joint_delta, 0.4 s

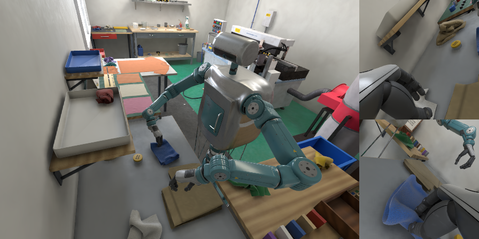R joints 44 34 -60 80 100 -61 -78, 425 -103 28, -3 21 -98, -13 97 22, 6, tips 15 34 124, 21 55 126, 4 56 125. L joints 28 76 -28 114 78 -49 -2, 460 339 203, 8 -5 -100, -85 52 -9, 26, tips 15 -26 124, 21 -68 126, 4 -67 125. Torso joints 357. Base. Camera 666 693 860, -35 -73 -59, -92 38 7

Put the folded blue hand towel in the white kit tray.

R511517499557479509570494t504533485i498478489m501491496 L500500500500500500500501t500500500i500500500m500499500 B500500500
